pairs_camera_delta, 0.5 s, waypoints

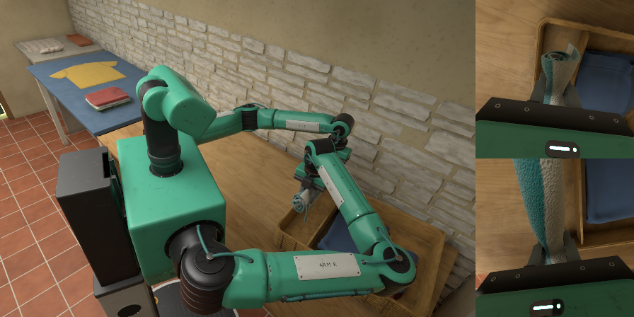R 247 137 1002, -4 78 62, 79 41 -46, 29. L 362 48 1118, -3 79 62, 79 40 -47, 28. Base. Camera 915, 4 -78 -62

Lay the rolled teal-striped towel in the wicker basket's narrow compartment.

R: position x=-16 y=+77 z=+69 rotation rx=+0.1 ry=-0.2 rz=-0.2 grip=-1 | L: position x=-18 y=+75 z=+69 rotation rx=+0.0 ry=-0.4 rz=-0.3 grip=-1 | base forward=+0 left=+0 turn_left=+0.0
